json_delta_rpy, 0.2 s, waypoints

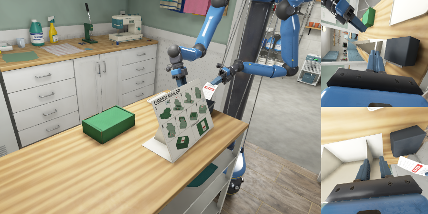R 587 -66 185, 0 44 -90, -100 -7 -3, 30. L 388 15 195, 88 -23 -41, -42 -4 -90, 0. Base. Camera 1590 617 711, -67 -57 -48, -67 73 8

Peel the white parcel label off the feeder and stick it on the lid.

{"right": {"position": {"x": 0.2, "y": 0.0, "z": -0.1}}, "left": {"position": {"x": 0.3, "y": -0.1, "z": 0.7}, "rotation": {"roll": 0.0, "pitch": 0.1, "yaw": 0.1}}, "base": {"forward": 0.0, "left": -1.6, "turn_left": 0.0}}
